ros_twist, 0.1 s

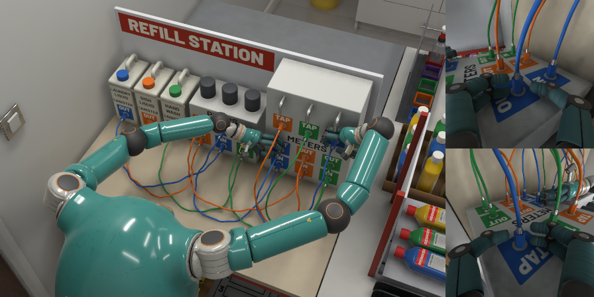R 605 -390 250, 18 58 -80, -3 81 58, 30, tips 0 -24 130, 12 23 131, -12 23 131. L 610 -212 127, 18 -85 -49, 7 51 -86, 30, tips 0 24 129, 12 -23 130, -12 -23 130. Base. Camera -555 -588 1623, 57 29 -77, 42 -91 -3

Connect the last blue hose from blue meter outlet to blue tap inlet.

right_twist: {linear: {x: -0.002, y: -0.011, z: 0.004}, angular: {x: 0.00, y: 0.00, z: 0.00}}
right_gripper: {position: 0.030}
right_thumb: {thumb_x: 0.000, thumb_y: 0.000, thumb_z: 0.000}
right_index: {index_x: 0.000, index_y: 0.000, index_z: 0.000}
right_middle: {middle_x: 0.000, middle_y: 0.000, middle_z: 0.000}
left_twist: {linear: {x: -0.006, y: 0.012, z: 0.005}, angular: {x: 0.00, y: 0.00, z: 0.00}}
left_gripper: {position: 0.029}
left_thumb: {thumb_x: 0.000, thumb_y: 0.000, thumb_z: 0.000}
left_index: {index_x: 0.000, index_y: 0.000, index_z: 0.000}
left_middle: {middle_x: 0.000, middle_y: 0.000, middle_z: 0.000}
cmd_vel: {linear: {x: 0.000, y: 0.000}, angular: {z: 0.00}}
